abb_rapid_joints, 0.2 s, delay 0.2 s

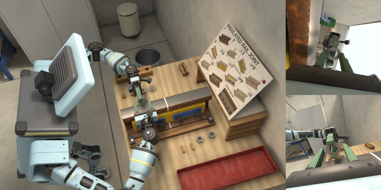R joints 88 40 -66 103 -33 34 -74, 497 3 258, 0 100 1, 100 0 0, 60. L joints 97 45 -78 105 -16 30 3, 494 11 261, 2 -100 0, 1 0 100, 40. Torso joints 409. Base. Camera 456 -765 1316, 4 61 -79, 97 -22 -12
T_ROB_R: MoveAbsJ [87.6,40.2,-66.1,103.3,-32.9,34.0,-74.5], vmax, fine, tool0;
T_ROB_R: g_MoveTo 59.7;
T_ROB_L: MoveAbsJ [96.8,45.0,-78.3,105.3,-15.8,30.4,3.1], vmax, fine, tool0;
T_ROB_L: g_MoveTo 39.6;
Set_torso [408.9];
Set_base [0.0,0.0,0.0];

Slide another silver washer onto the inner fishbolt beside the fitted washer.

T_ROB_R: MoveAbsJ [87.5,40.3,-66.1,103.5,-32.9,33.9,-74.4], vmax, fine, tool0;
T_ROB_R: g_MoveTo 31.7;
T_ROB_L: g_MoveTo 29.2;
Set_base [0.0,0.1,0.0];
